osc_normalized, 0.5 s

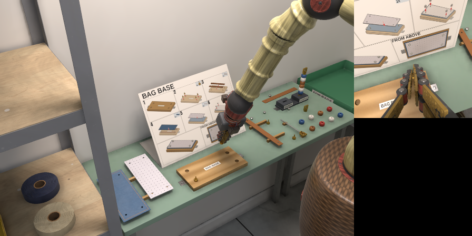R 553 -78 88, 37 -32 -87, -64 -77 1, 2. Base. Camera 42 965 975, 47 -68 -57, -84 -54 -4

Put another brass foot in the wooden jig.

[0.228, 0.711, -0.050, 0.000, 0.000, 0.328, 1.00, 0.000, 0.000, 0.000]
